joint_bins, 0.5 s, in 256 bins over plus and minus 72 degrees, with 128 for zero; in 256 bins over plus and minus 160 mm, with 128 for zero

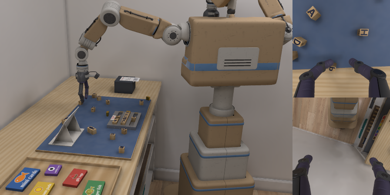R joints 149 -13 -119 77 -59 64 92, 347 -12 351, 0 0 -100, 0 100 0, 126, tips 0 -74 146, 0 74 147. L joints 2 113 -63 84 -29 29 71, 125 707 58, 0 -1 -100, -97 26 0, 34, tips 0 25 146, 0 -25 146. Torso joints 493. Base. Camera -1419 588 629, 93 -12 -35, -12 -99 2

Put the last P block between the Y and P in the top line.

128 128 128 128 128 128 128 255 128 128 128 128 128 128 104 121 155 108 120 137 105 69 128 128 128 128 128 128 128 128 128 128
